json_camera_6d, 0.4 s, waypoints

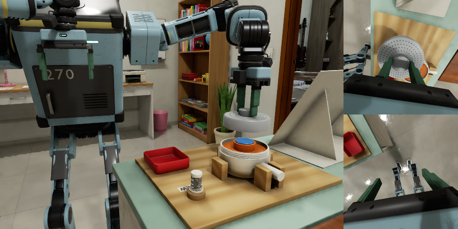R -291 -110 684, 0 97 22, -96 6 -26, 110. L 216 -13 697, 0 98 22, 41 20 -89, 43. Base. Camera 297, 0 -97 -22
{"right": {"position": [-0.291, -0.110, 0.684], "rotation": [0.265, 0.214, -0.940, -0.964, 0.064, -0.257], "gripper": 0.110}, "left": {"position": [0.216, -0.013, 0.697], "rotation": [0.911, -0.086, 0.402, 0.411, 0.200, -0.889], "gripper": 0.043}, "base": [0.000, 0.000, 0.000]}

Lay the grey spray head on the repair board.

{"right": {"position": [-0.291, -0.110, 0.684], "rotation": [0.265, 0.213, -0.940, -0.964, 0.063, -0.257], "gripper": 0.110}, "left": {"position": [0.229, 0.011, 0.754], "rotation": [0.971, -0.045, 0.235, 0.239, 0.216, -0.947], "gripper": 0.033}, "base": [-0.001, 0.000, 0.000]}
